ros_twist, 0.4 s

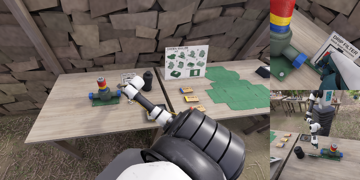R 479 -408 99, 8 13 -99, 89 -46 1, 47, tips 15 4 125, 15 89 126, 6 43 74, -10 40 66, -21 39 60. Head -45 47. Camera 50 -62 737, 47 -48 -74, -71 -70 0

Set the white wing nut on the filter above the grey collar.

twist: {linear: {x: -0.053, y: -0.023, z: -0.050}, angular: {x: -0.24, y: 0.13, z: 0.00}}
gripper: {position: 0.047}
thumb: {thumb_x: 0.000, thumb_y: 0.000, thumb_z: 0.000}
index: {index_x: 0.000, index_y: 0.000, index_z: 0.000}
middle: {middle_x: 0.000, middle_y: 0.000, middle_z: 0.000}
ring: {ring_x: 0.000, ring_y: 0.000, ring_z: 0.000}
little: {little_x: 0.000, little_y: 0.000, little_z: 0.000}
head: {pan: 0.00, tilt: 0.00}
